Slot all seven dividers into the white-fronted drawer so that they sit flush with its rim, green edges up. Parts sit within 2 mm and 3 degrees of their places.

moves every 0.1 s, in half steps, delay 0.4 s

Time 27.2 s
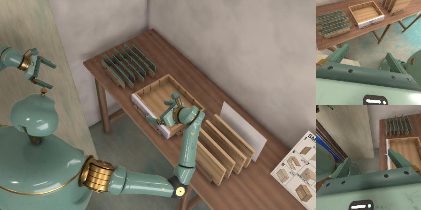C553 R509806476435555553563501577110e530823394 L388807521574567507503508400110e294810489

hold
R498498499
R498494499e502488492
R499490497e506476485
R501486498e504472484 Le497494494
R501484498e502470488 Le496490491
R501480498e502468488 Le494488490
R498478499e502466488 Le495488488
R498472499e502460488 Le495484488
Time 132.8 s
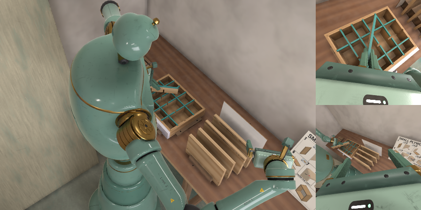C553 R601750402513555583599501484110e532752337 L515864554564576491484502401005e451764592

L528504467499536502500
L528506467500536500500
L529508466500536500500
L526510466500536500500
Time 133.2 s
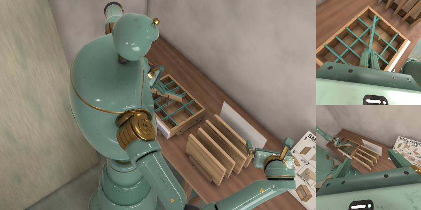C553 R601750402513555583599501484110e532752337 L522864546559576473457502410005e456766593

L523512472500532500500
L520512477502526501500
L514512483502520501500
L510512490500516500500
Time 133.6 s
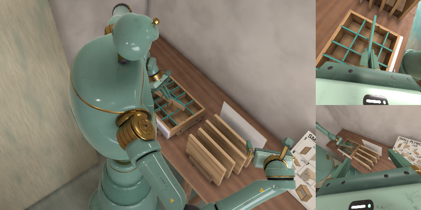C553 R601750402513555583599501484110e532752337 L529866538549576458434502425005e467768593

L506508494
L501506498
hold
hold
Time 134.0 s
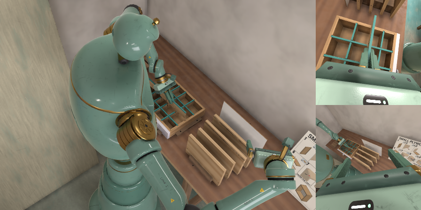C553 R601750402513555583599501484110e532752337 L533869534542576450422502437005e478768592

hold
L500502500
L500504500
L500504500499502502500
L500504500
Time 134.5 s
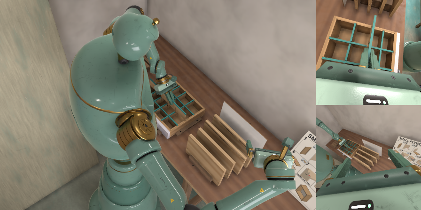C553 R601750402513555583599501484110e532752337 L533869534541576450422502438005e479769592

L500506500500500500500
L498508499
L498510499
L500510500
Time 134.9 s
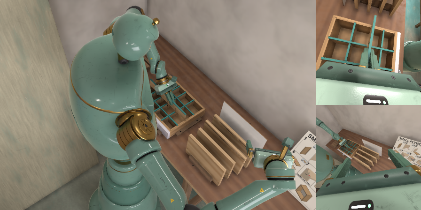C553 R601750402513555583599501484110e532752337 L533870534540576449421501439005e480769591

L500510500
L500510500
L500510500
L500510500
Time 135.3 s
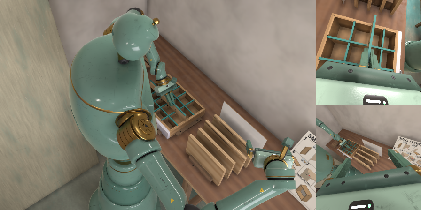C553 R601750402513555583599501484110e532752337 L533873534541576450421501438005e479771590

L499510502
L499510502
L500510500
L500510500
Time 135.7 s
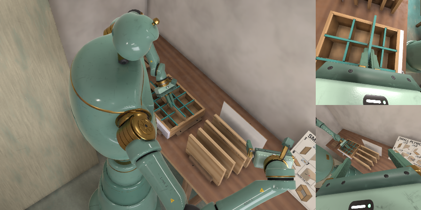C553 R601750402513555583599501484110e532752337 L533875533541576449421501438005e479774589

L500510500
L500512500
L500510500
L499510502
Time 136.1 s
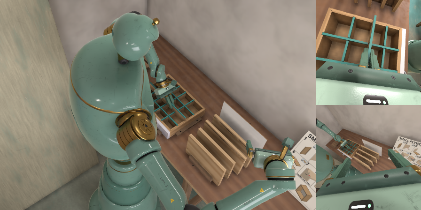C553 R601750402513555583599501484110e532752337 L533878533541576450421501438005e479776588

L499510502
L500510500
L500512500
L500512500
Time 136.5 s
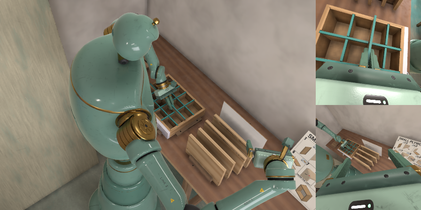C553 R601750402513555583599501484110e532752337 L533880533541576450421501438005e479778587

L499510502
L500510500
L500508500
hold
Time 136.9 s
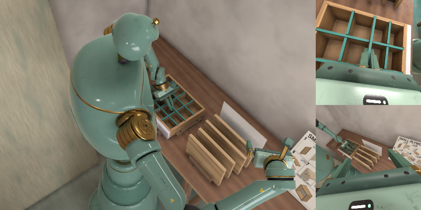C553 R601750402513555583599501484110e532752337 L533883533541576450421501438005e479780586

hold
L500500500
hold
hold
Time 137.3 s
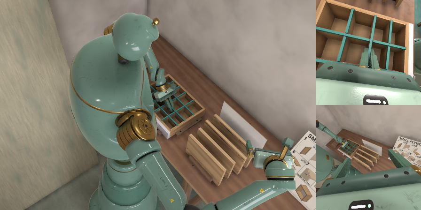C553 R601750402513555583599501484110e532752337 L533884533541576449421501438005e478781585

hold
L500500500500500500517
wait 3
L500496500
L499486502
L497472501
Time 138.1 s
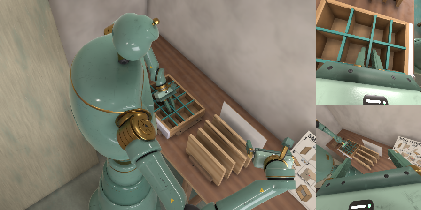C553 R601750402513555583599501484110e532752337 L533884533541576449421501438022e478781585

L498454499
L495438504500498500500
L487428515500490500500
L481424526500484500540
